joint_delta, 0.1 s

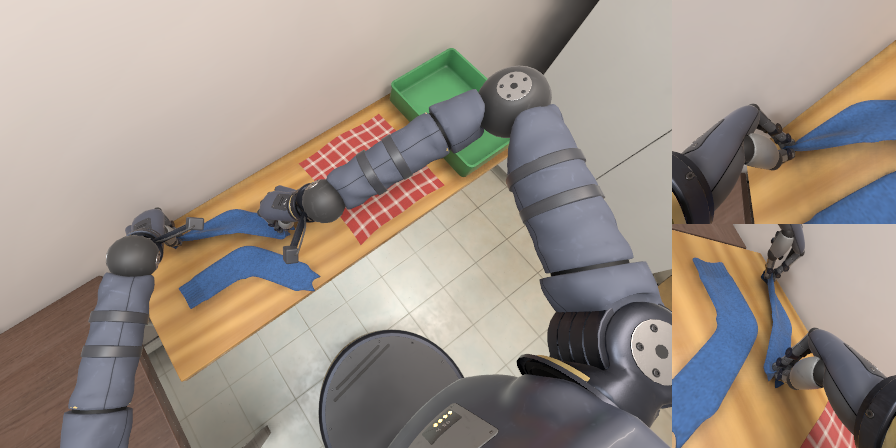R joints 96 34 -117 105 51 -45 68, 557 -76 39, 0 0 -100, 91 42 0, 0, tips 14 40 125, 25 48 125, 5 52 126, -9 40 59, -21 40 53. L joints 71 26 -76 71 50 -58 37, 699 116 39, 0 0 -100, -98 21 0, 0, tips 15 -35 125, 23 -48 125, 8 -48 126, -10 -42 57, -22 -42 51. Torso joints 641. Base. Camera 283 5 751, 26 -23 -94, -68 -73 -1

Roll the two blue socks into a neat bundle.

R509503503507512494494500t503521492i497492497m500492495r500500499l500501499 L505504503509504491500500t502479492i497510496m497510494r500500500l500500500
